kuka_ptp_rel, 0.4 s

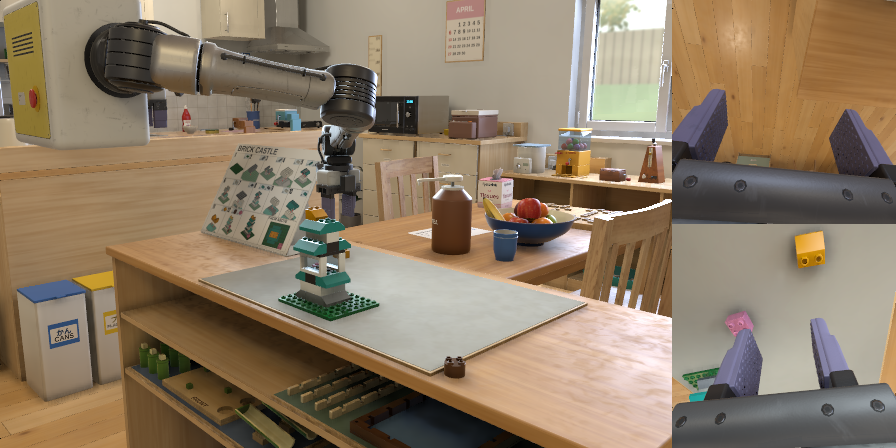R joints 80 30 -102 89 -99 73 -27, 549 -142 134, -1 0 -100, 100 -4 -1, 46. L joints -28 86 36 113 90 -98 21, 373 525 334, 0 0 -100, 0 -100 0, 94. Torso joints 578. Base. Camera -397 -1330 413, 61 77 -20, 78 -62 -1

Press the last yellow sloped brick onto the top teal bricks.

R: PTP_REL {A1 -5.75, A2 -9.23, A3 -0.10, A4 -16.46, A5 -0.59, A6 -4.18, A7 -5.15}
L: PTP_REL {A1 -0.03, A2 0.05, A3 -0.05, A4 0.04, A5 0.04, A6 0.11, A7 0.07}
